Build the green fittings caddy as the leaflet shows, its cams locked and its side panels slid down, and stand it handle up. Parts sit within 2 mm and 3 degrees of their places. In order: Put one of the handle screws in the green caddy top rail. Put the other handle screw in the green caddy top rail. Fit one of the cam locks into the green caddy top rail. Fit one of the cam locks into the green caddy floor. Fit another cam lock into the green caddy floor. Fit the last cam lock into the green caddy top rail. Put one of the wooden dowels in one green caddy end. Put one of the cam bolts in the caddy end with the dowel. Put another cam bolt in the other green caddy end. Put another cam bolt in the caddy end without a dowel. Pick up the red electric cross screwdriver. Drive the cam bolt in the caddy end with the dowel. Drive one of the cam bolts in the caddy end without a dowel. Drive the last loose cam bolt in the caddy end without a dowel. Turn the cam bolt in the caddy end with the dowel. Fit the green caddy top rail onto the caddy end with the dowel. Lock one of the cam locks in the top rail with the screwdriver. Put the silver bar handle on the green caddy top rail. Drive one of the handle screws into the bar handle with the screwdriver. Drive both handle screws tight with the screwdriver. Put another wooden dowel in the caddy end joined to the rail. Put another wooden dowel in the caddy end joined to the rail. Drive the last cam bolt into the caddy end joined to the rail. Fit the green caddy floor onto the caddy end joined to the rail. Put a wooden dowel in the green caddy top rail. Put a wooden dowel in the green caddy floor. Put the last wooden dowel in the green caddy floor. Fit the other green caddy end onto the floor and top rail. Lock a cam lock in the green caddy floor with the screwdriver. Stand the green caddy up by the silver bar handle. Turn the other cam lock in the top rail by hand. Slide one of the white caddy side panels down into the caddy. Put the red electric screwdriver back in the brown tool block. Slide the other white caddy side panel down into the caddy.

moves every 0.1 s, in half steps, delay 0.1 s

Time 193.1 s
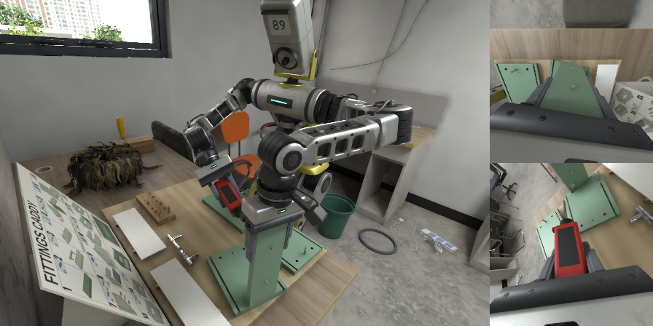C525 R500604395552569450415535460042e458583491 L518593342499600499413499452070e582533376

R488562479467500518500
R483560486466498519500
R489554480469498517500
R496546470473498515500
R509528460484500510500
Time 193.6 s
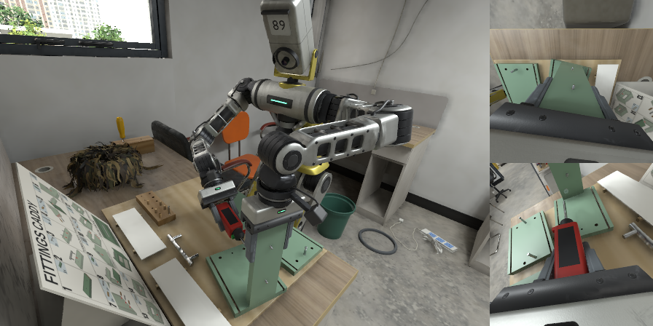C525 R499620389543558431413508452042e463592497 L518593342499600499413499452070e582533376

R516512459
R510504473
R502502490
hold
hold
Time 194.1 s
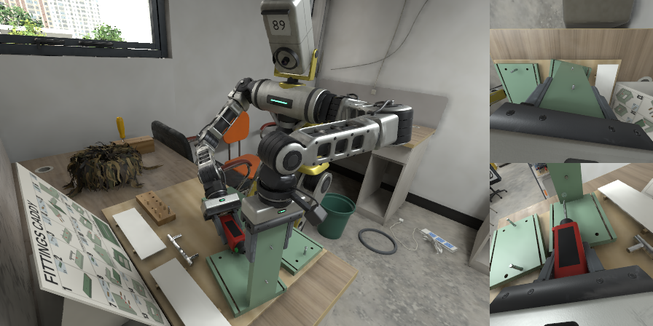C525 R502623382541555427412501452042e468593492 L518593342499600499413499452070e582533376

hold
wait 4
R497502494
R497504494
hold
hold
